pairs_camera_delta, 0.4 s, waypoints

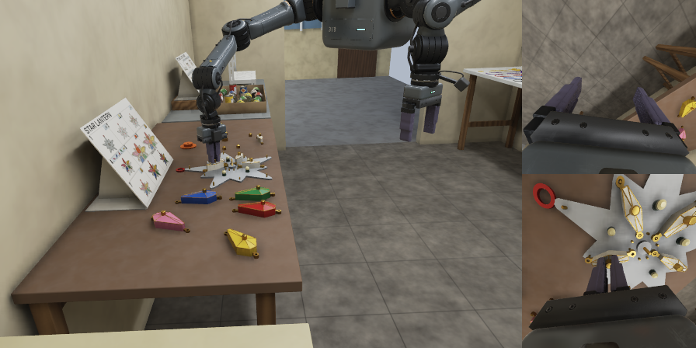R -171 -56 1383, 4 92 39, 81 -25 52, 12. L 409 -109 989, 3 92 39, -81 25 -53, 94. Base. Camera 545, -4 -92 -39

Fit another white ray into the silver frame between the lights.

R: position x=+1 y=+15 z=+6 rotation rx=+0.0 ry=+0.4 rz=+0.3 grip=-12 | L: position x=+0 y=-1 z=+0 rotation rx=+0.1 ry=-0.2 rz=+0.8 | base forward=+0 left=+0 turn_left=+0.0
